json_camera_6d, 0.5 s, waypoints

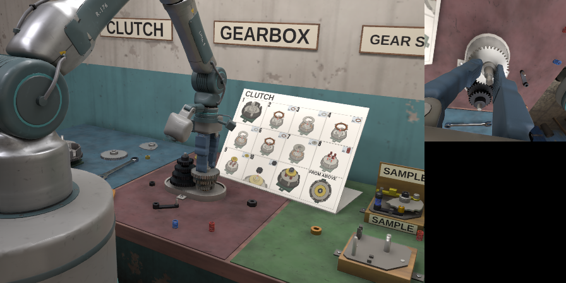R -28 74 1174, -8 98 19, -50 13 -86, 26. Base. Camera 497, 2 -96 -29
{"arm": {"position": [-0.028, 0.074, 1.174], "rotation": [0.862, 0.163, -0.479, -0.501, 0.131, -0.856], "gripper": 0.026}, "base": [0.000, 0.000, 0.000]}

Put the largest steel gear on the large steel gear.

{"arm": {"position": [-0.027, 0.070, 1.172], "rotation": [0.862, 0.167, -0.479, -0.501, 0.134, -0.855], "gripper": 0.036}, "base": [0.000, 0.000, 0.000]}
